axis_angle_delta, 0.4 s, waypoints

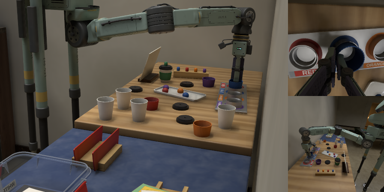R 839 124 60, 0 -12 -99, 0 -99 12, 1. Base. Camera 917 -1405 445, -28 91 -30, 95 30 3

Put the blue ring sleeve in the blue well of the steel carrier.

position: 0.0 0.0 0.0; gripper: 1.6
base: 0.0 0.0 0.0
